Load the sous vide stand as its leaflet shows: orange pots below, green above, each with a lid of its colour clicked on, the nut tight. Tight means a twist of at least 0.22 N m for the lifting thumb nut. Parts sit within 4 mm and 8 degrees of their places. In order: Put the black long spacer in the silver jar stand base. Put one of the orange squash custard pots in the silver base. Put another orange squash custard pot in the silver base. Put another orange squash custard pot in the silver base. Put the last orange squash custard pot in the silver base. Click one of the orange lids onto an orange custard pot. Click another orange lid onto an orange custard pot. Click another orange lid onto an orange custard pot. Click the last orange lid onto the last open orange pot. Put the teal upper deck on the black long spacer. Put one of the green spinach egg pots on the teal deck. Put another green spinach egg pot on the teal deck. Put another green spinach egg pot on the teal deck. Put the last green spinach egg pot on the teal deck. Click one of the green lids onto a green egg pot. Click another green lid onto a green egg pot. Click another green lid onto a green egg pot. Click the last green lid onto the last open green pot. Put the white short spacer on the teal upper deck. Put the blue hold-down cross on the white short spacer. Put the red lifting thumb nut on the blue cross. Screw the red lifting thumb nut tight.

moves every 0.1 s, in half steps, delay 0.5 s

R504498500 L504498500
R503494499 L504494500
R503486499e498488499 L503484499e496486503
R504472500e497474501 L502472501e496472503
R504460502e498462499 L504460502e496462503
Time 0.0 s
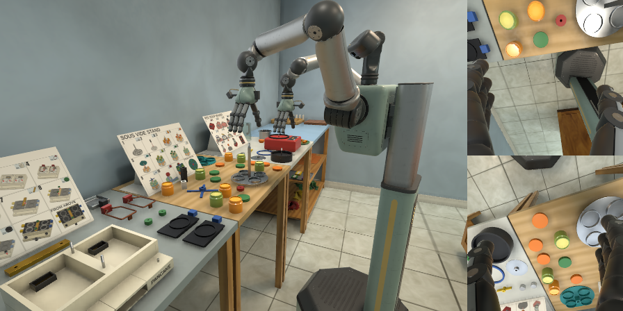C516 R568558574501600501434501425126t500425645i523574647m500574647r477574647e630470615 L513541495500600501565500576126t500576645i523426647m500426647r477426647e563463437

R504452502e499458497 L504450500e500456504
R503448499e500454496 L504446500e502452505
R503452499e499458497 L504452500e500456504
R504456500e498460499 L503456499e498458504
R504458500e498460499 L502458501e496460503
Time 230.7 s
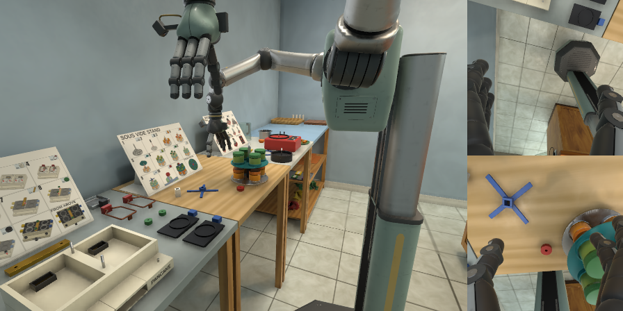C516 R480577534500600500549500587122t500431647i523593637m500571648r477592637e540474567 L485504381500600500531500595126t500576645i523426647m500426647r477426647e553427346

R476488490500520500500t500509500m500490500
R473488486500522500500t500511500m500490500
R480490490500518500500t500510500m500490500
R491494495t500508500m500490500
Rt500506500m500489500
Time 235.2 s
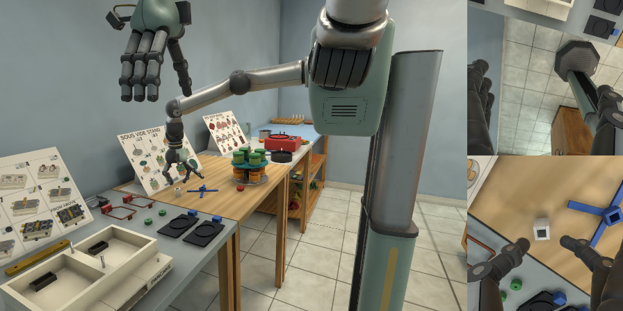C516 R438604506500600500594500533037t500472645i523599633m500526647r477603629e507504514 L470504365499600500530500595126t500576645i523426647m500426647r477426647e539427330

hold
Ri500504496
hold
hold
hold
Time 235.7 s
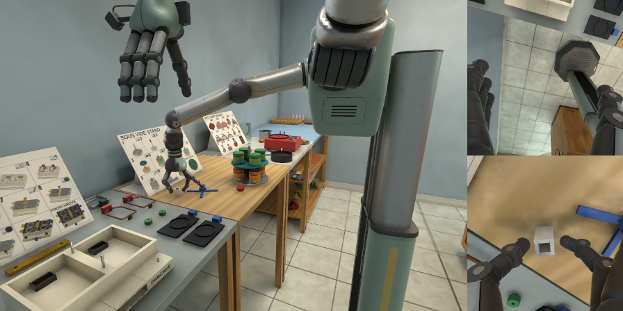C516 R438612506500600500594500533037t500472645i523598633m500526647r477603629e507509510 L470504365499600500530500595126t500576645i523426647m500426647r477426647e539427330

Ri500504496
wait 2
R506498501t500503500i500505496m500496500
Rt500505500m500495500
Rm500494500
Rt500504500m500494500
Rt500504500m500494500
Rt500504500m500494500
Rt500504500m500494500
Rt500501500m500498499
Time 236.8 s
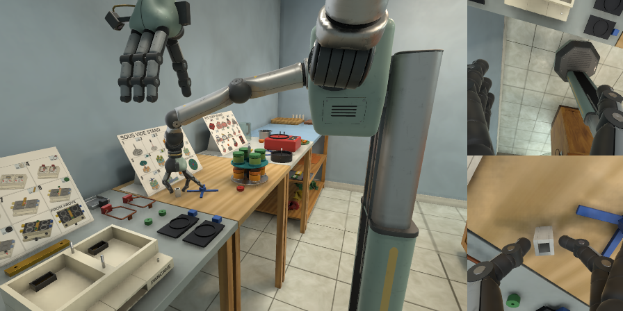C516 R438612506500600500594500533031t500475645i523600631m500523647r477603629e507509510 L470504365500600500530500595126t500576645i523426647m500426647r477426647e539427330

Rt500504498i500499500m500491496r500499501
R506498501t500509497i500497503m500484493r500496504
Rt500513495i500494505m500481491r500492506
Ri500493505r500492506
R506482501i500493505m500482493r500494505
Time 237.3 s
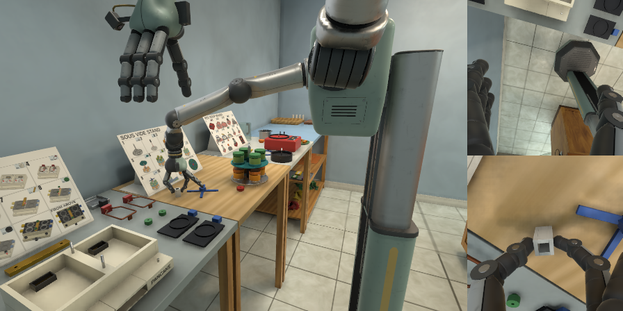C516 R438612506500600500594500533021t500479645i523602630m500517647r477603629e507509510 L470504365499600500530500595126t500576645i523426647m500426647r477426647e539427330

R506456501i500493505r500493504
R511426505500502500500i500493504r500493504
R521396511500504500500i500493504r500493504
R546392524500510500500m500482492r500493504
R576410541500518500500i500494503r500493504
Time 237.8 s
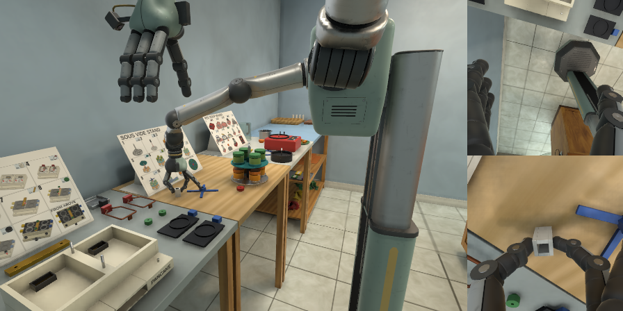C516 R438611505500600500594500534018t500479644i523593637m500515646r477594636e507508511 L470504364500600500530500595126t500576645i523426647m500426647r477426647e539427330

R597434552498524499500i500494503r500493504e558444615
R609444560498528499500r500494503e568440609
R615454561499530497500i500496502e576440597
R619460561499532497500e583460589
R615460561499530497500e590470584
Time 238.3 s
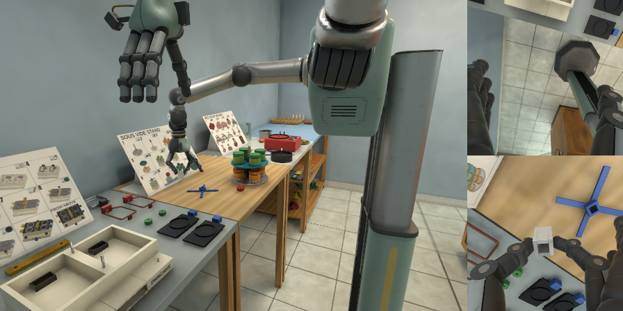C516 R447587510499600501597501526018t500480644i523584642m500515646r477584642e513490535 L470504364500600501530500595126t500576645i523426647m500426647r477426647e539427330

R616460563499530497500e597462574
R618462564499530497500e603466566
R619462562499530497500e611482561
R615462561499530497500e615482552
R615462561499530497500e620486543
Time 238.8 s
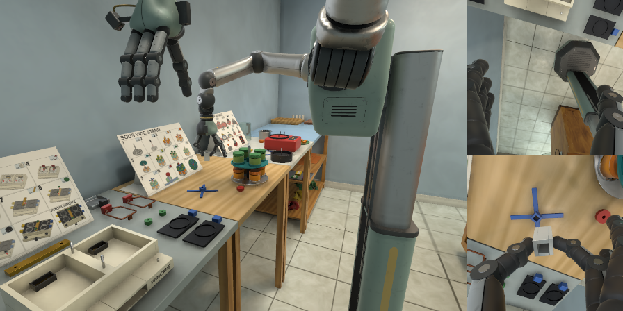C516 R477574526498600500600502499018t500480644i523579645m500515646r477578645e536476563 L470504365500600501530500595126t500576645i523426647m500426647r477426647e539427330

R601466553499526497500e609500533
R578474540499520497500
R548484524501514498500
R521494511
hold
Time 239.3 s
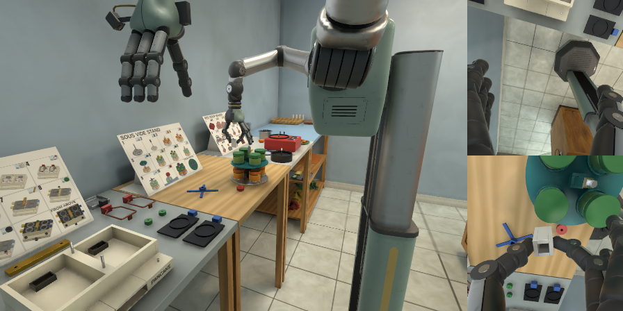C516 R508564542498600500596502471018t500480644i523578645m500515646r477578645e568470579 L470504365500600500530500595126t500576645i523426647m500426647r477426647e539427330

hold
hold
L505498498
hold
R501498498
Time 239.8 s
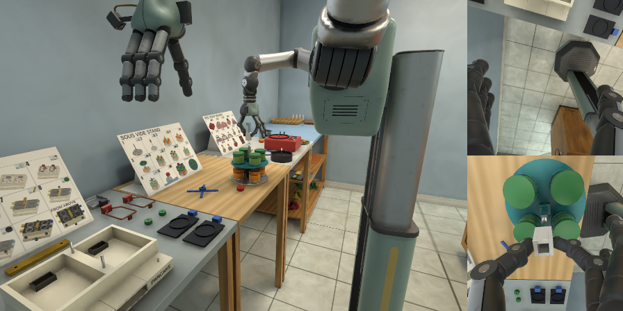C516 R519560548499600500592501461018t500480644i523578645m500515646r477578645e581472583 L470504365500600500530500595126t500576645i523426647m500426647r477426647e538427330

hold
hold
hold
hold
R508506506
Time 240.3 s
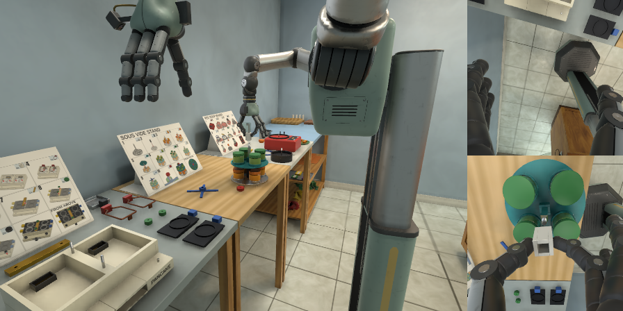C516 R519560548499600500592501461018t500480644i523578645m500515646r477578645e581472583 L470504365499600500530500595126t500576645i523426647m500426647r477426647e538427330

R512516513503502499500
R511520510
R506520505
R504516502
R503514499
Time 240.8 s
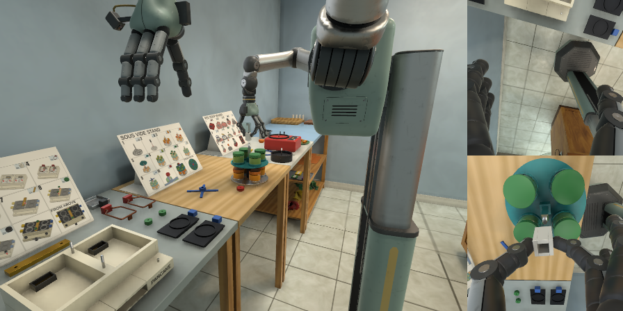C516 R519561549499600500592501461018t500480644i523578645m500515646r477578645e581473583 L470504365499600500530500595126t500576645i523426647m500426647r477426647e538427330

R503508499
R503502499
hold
hold
hold
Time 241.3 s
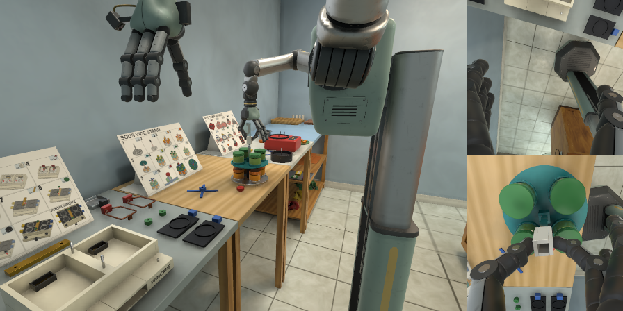C516 R520566550500600501592501461018t500480644i523578645m500515646r477578645e582475583 L470504365499600500530500595126t500576645i523426647m500426647r477426647e538427330

hold
R501498498
R499498497
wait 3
R504514500
R504534500
R502550501
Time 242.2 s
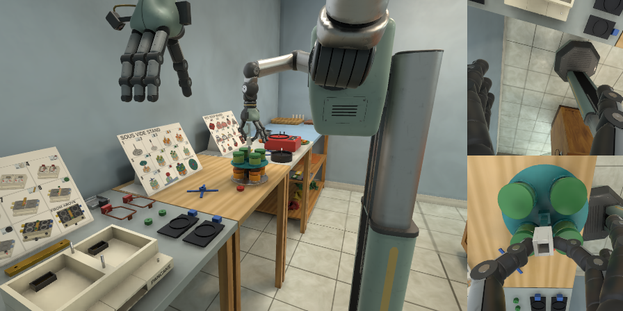C516 R520566550500600501592501461018t500480644i523578645m500515646r477578645e581475583 L470504365499600500530500595126t500576645i523426647m500426647r477426647e538427330

R500560500
R502554501e485512499
R503540499
R503518499
R503504499
